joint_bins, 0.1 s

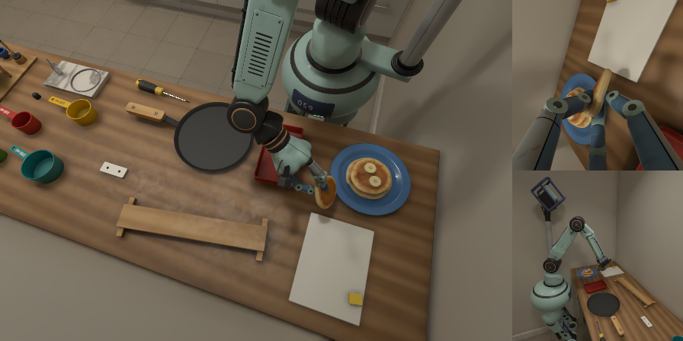R joints 8 26 125 68 56 29, 401 135 121, 6 76 -65, -4 -65 -76, 2, tips 0 -10 148, 6 5 149, -8 5 149. Torso joints 312. Base. Camera 656 128 723, -33 -22 -92, -48 88 -4

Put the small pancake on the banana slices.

120 129 126 117 132 127 0 128 128 128 128 128 128 128 128 128 128 128 128 128
